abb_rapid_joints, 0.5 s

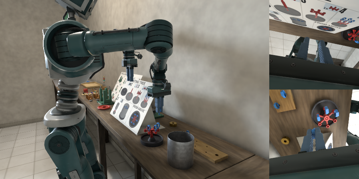R joints 95 28 -114 105 -91 68 -35, 420 -95 159, 0 0 -100, -94 -35 0, 8. L joints 117 44 -111 133 -77 75 -78, 315 140 286, 1 0 -100, 30 -95 1, 25. Torso joints 487. Base. Camera 158 -902 425, 17 97 -19, 98 -18 -2
T_ROB_R: MoveAbsJ [95.0,28.3,-113.8,104.6,-91.2,68.2,-35.0], vmax, fine, tool0;
T_ROB_R: g_MoveTo 7.7;
T_ROB_L: MoveAbsJ [117.2,43.6,-111.2,133.0,-77.1,75.5,-78.2], vmax, fine, tool0;
T_ROB_L: g_MoveTo 25.0;
Set_torso [486.9];
Set_base [0.0,0.0,0.0];

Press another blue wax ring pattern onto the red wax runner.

T_ROB_R: MoveAbsJ [93.3,26.2,-116.1,107.2,-94.8,65.6,-29.9], vmax, fine, tool0;
T_ROB_R: g_MoveTo 0.0;
T_ROB_L: MoveAbsJ [117.2,43.6,-111.2,133.1,-77.1,75.4,-78.2], vmax, fine, tool0;
Set_base [0.1,0.1,0.0];
